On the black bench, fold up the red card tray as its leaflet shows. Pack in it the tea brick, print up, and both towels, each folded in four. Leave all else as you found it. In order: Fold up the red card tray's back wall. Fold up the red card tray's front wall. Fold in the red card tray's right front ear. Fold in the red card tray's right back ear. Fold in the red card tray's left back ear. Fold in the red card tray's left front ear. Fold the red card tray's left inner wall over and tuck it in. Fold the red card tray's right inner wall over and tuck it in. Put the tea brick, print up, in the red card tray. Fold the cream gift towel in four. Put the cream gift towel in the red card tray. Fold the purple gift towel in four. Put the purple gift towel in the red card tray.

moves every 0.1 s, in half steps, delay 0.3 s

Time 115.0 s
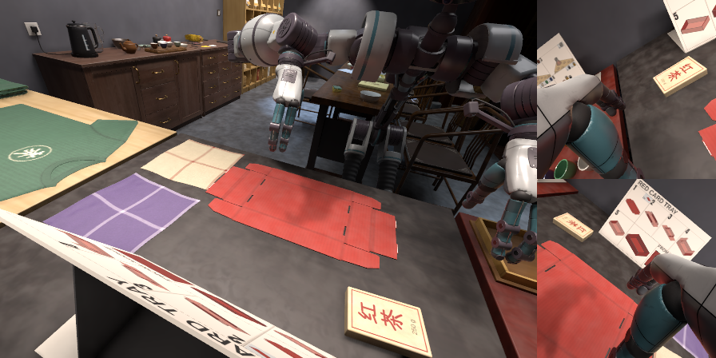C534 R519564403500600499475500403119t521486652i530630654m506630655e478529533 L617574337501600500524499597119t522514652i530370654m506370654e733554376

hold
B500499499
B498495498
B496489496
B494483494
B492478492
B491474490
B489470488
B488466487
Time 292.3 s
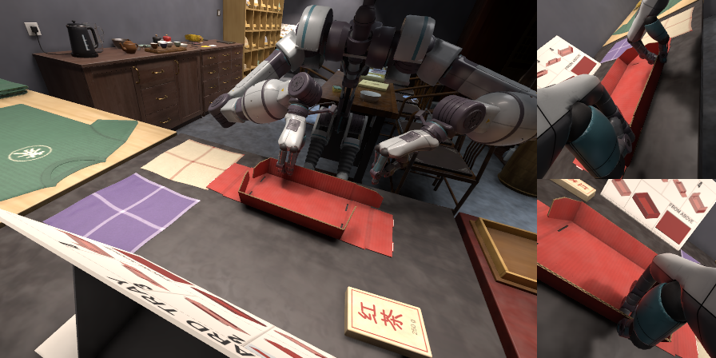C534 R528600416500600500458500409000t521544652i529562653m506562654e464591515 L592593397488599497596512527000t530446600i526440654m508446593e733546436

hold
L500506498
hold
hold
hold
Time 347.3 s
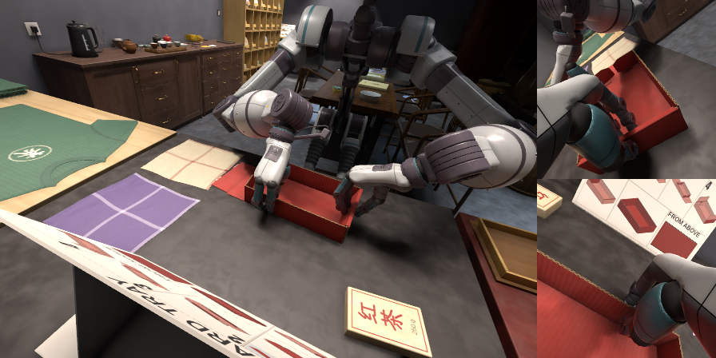C534 R512602374500600500452500412000t521546652i529563654m506564654e472586493 L567598372489599506588512454009t523459652i534430655m506429655e688561410

Le506500502
R498512500
hold
hold
hold
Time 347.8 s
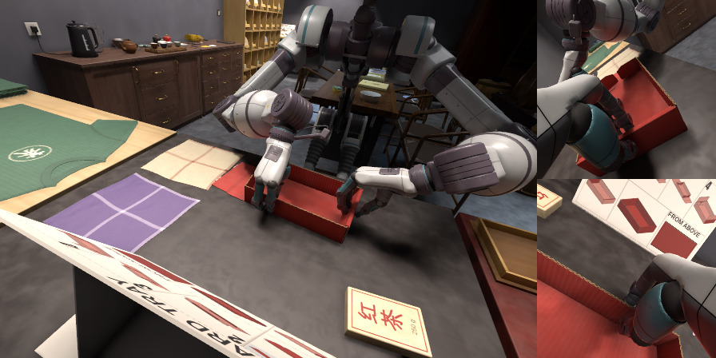C534 R512602374500600500452500412000t521546652i529563654m506564654e472586493 L568598371482598510586521454009t522458652i532429655m506429656e689562411

hold
Lt507467486
L500502498
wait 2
L502504498502500506500
L502504496506500510500
L504504496507498512500
L502504496507498512500
L502504496507500514500
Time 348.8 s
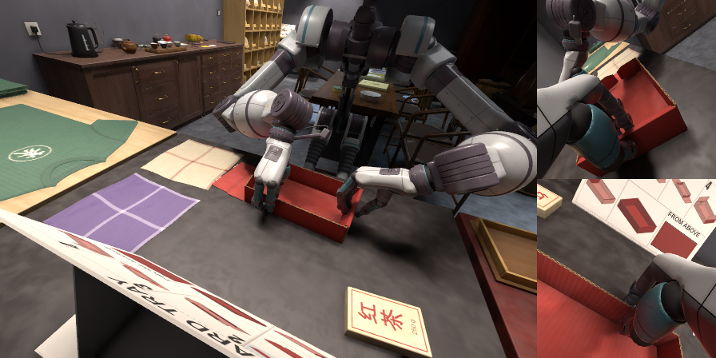C534 R512602374500600500452500412000t521546652i529563654m506564654e472586493 L568598371480597511585523453009t522458652i532429655m506428656e690563412

L502504496507500514500
L502504498509500514500
L502502498509498514500t507469487i497527487m501517491
L502502496507500512500
L500502498506500510500
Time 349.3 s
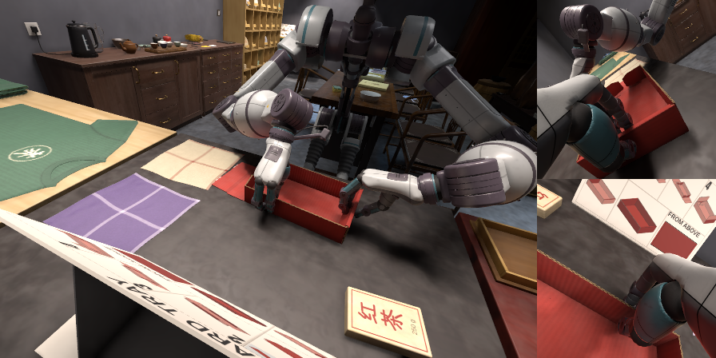C534 R512602374500600500452500412000t521546652i529563654m506564654e472586493 L568599371469594517582535455008t522457651i532428655m506428656e691567415

hold
hold
hold
hold
hold
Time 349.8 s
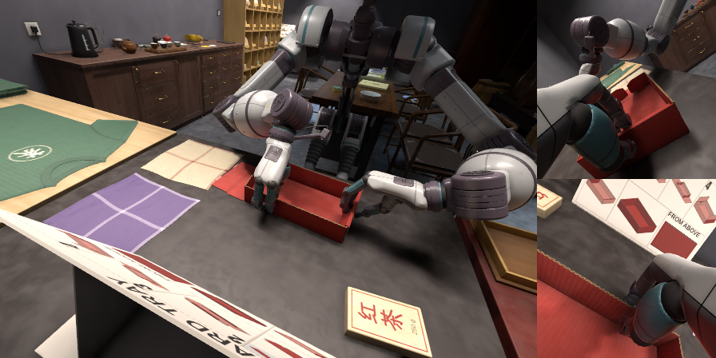C534 R512602374500600500452500412000t521546652i529563654m506564654e472586493 L568598371463590521580543457008t522457651i530428655m506428656e691569416

L498502498500500498500t503484496i499514495m500509496
L498502500496500494500t501500500i500501500m500501500
L496500500494500490500t500501500i500499500m500499500
L494502502493500486500
L494502502491500482500t500500499i500500499m500500499
L494504502489500481500t500500499i500500499m500500499
L494506502489500481500t500503500i500496499m500496499e495474484
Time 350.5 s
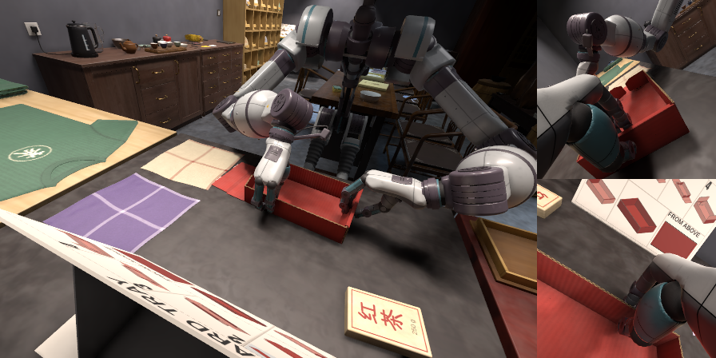C534 R512602374500600500452500412000t521546652i529564654m506564654e472586493 L568598371468593518582537456013t522459651i530425656m506425657e691567414

L492508502489500481500t500507501i499492499m500492498
L492510502491500480500t500509502i499492499m500492498
L490514504491500482500t500506502m500495498
L492518504489500481500t500501501
L494518502489500481500t500498500m500500499
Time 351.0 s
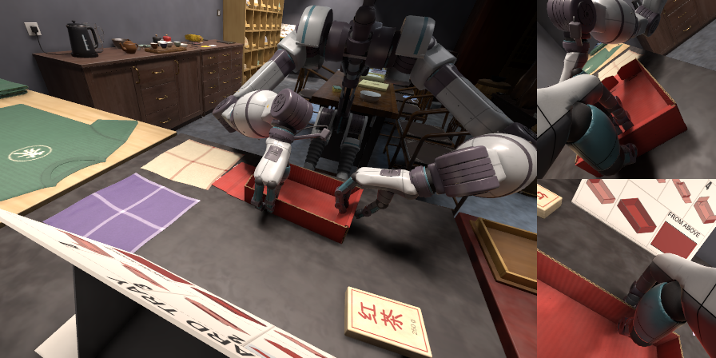C534 R512602374500600500452500412000t521546652i529564654m506564654e472587493 L567599372483598509586519453025t522464652i530419654m506419655e688561410

L494518502491500482500t500497500i500502500m500501500
L496518502493500484500t500497500m500502500
L496514500493500488500i500503500
L498510500494500492500i500503500m500503500
L498508500496500494500t500491498i500504499m500501500
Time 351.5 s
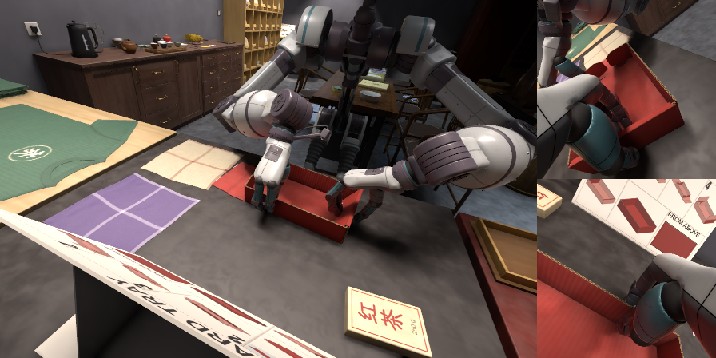C534 R512602374500600500452500412000t521546652i529563654m506564654e472587493 L566603372499600501588501452030t522466653i530416654m506416653e684559408

Lt502479494i500511497m500504499
Lt503472491i500516495m500506498
Lt502477492i500513496m500505498
Lt502480494m500505499
Lt501484495i500510497m500504499
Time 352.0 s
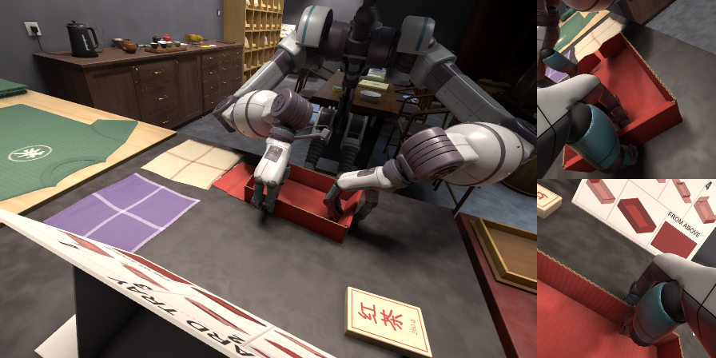C534 R512602374500600500452500412000t521546652i529563654m506564654e472587493 L567605372505600498588494452020t522461652i530421653m506419653e683558407

Lt501486496i500509498
Lt501484495i500510497
L498502498t503472489i499517494m501507497
L500502498t503468487i499520493m501509497
L502500496t503467487i499521493m501510497
L502500496i500521493m500509497
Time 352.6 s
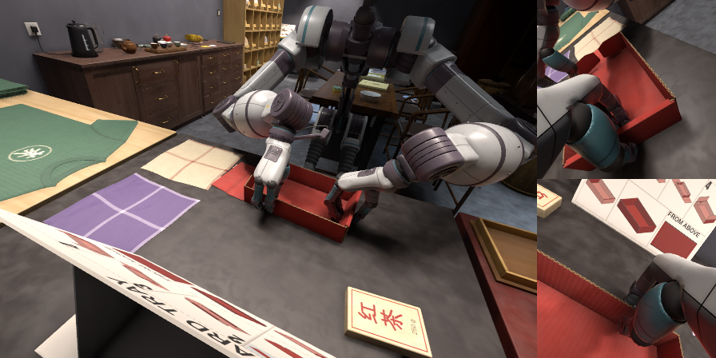C534 R512602374500600500452500412000t521546652i529563654m506564654e472587493 L567605372505600498588494452019t522460652i530421654m506420653e683558407

Lt503470488i500519493m500508497
Rt503517494i500489496m500495498 Lt503473489i500517494m500506499
L496498498i500518493m500506498
L498498498m500507498
Lm500507497
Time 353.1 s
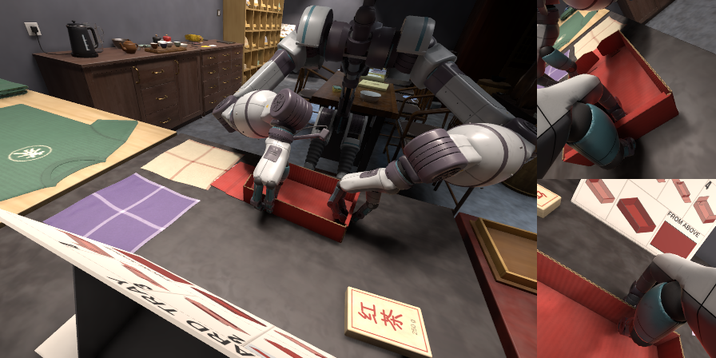C534 R512602374500600500452500412000t521546652i529564654m506564654e472587493 L568605371505600498588494452004t523452650i529428652m506427651e684558407

hold
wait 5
L498504500498500498500
L498506500496500494500
L498506500496500492500
L498508498496500490500t501473488m500508496
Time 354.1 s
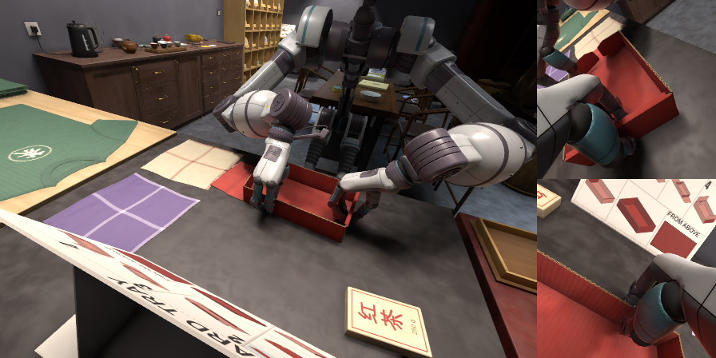C534 R512602374500600500452500412000t521546652i530564655m506564655e472587493 L568605371506600497588494452003t523452651i530428653m506428652e684558407

L498510498494500490500
L498510498494500490500
L498512498496500492500
L498512498498500494500
hold
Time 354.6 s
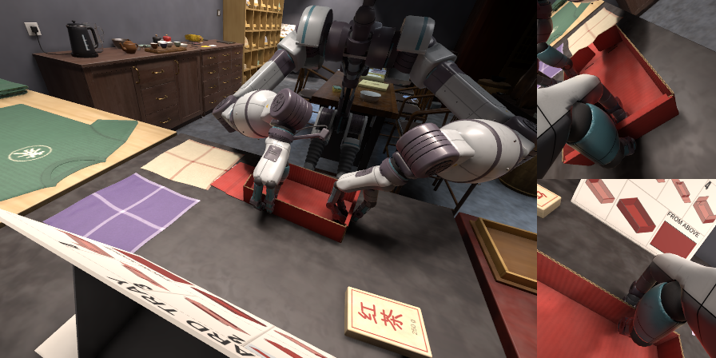C534 R512602374500600500452500412000t521546652i530564655m506565655e472587493 L568605372514599493587485453003t523452651i530428653m506428652e682556406

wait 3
Rt504516494
hold
hold
L500510498500500502500t500486495i499509497m501504498
L500508498502500504500t500499500i500501500m500501500e506498502
L500504498504500506500t500501500i500499500m500499500
L500502496506500508500
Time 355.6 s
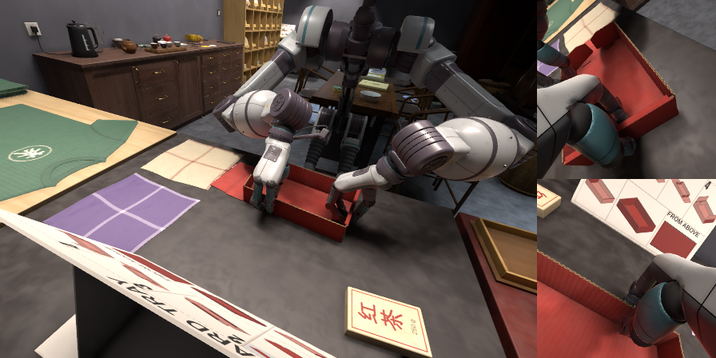C534 R512602374500600500452500412000t521546652i530564655m506564655e472587493 L567605372514599492587484453004t523453651i530429652m506428651e681556406

L500500496506498510500t500499499i500499500m500498500
L500496498506498510500t500499499i500499500
L500496498506498508500t500502499i500496500m500496500
L500496500m500498500
L498498500502500502500i500498500
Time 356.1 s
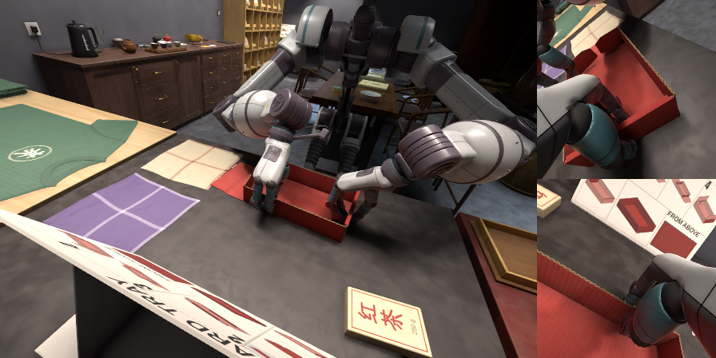C534 R512602374500600500452500412000t521546652i530563655m506564654e472586494 L567605372507600496588492453009t523456652i530427653m506426652e683557407

Li500501500m500501500
L500502498i500503500
Li500502500
hold
hold
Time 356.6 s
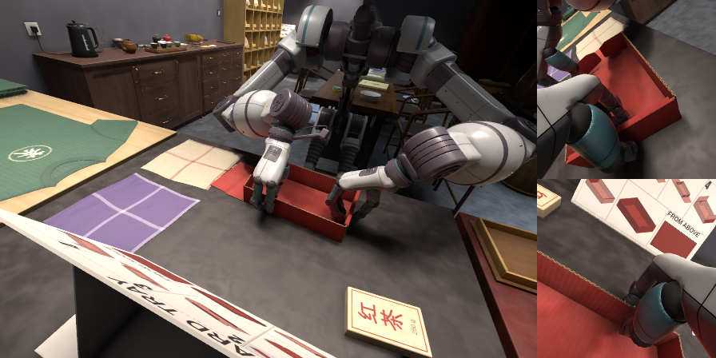C534 R512602374500600500452500412000t521546652i530563655m506564654e472586494 L567604372505600498588495453013t523458651i530425653m506425652e684557407

L500494498502500504500
L502484496504500506500
L504474494504500510500
L506470496506500510500t499502501i500499501m500499501
L506468496507500512500t499504502i500496501m500497502
L506466496507500514500t499505502i500496501m500496502
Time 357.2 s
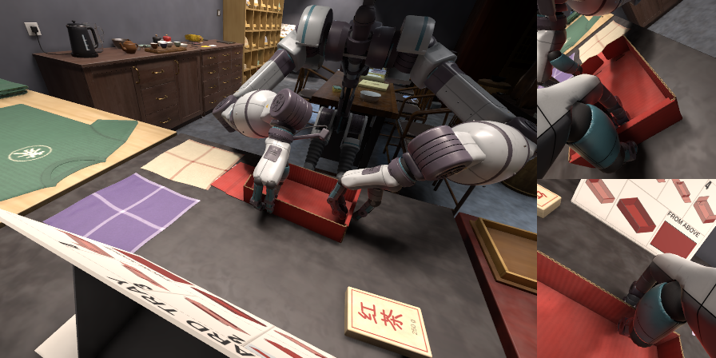C534 R512602374500600500452500412000t521546652i530563654m506564654e472586494 L567601371501600499588499453012t523458651i530426653m506425652e685557408

L506466496509500516500t499504501i500496501
L508466496509502518500m500498501e518500507
L510472492511502521500
L516480491513500521500i499499500m500499500
Rm501494497 L520494491513500521500m500499500
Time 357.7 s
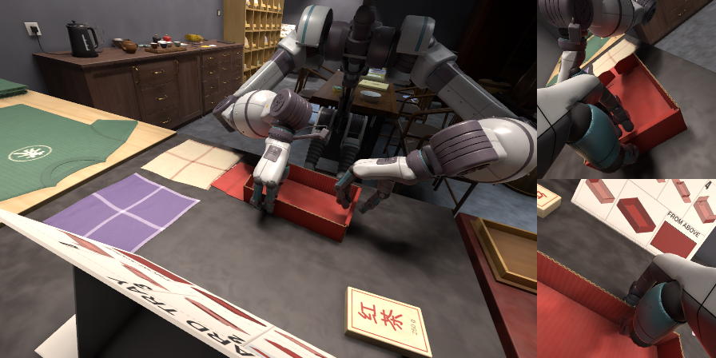C534 R512602374500600500452500412000t521546652i530563654m506564654e472586494 L568592371488599506587513453022t522464653i530421654m506421654e689557409

L521502489511500519500i500499500
L517510489509500514500t500501500
L510514492506500510500
L506512496
R504510500 L502506498
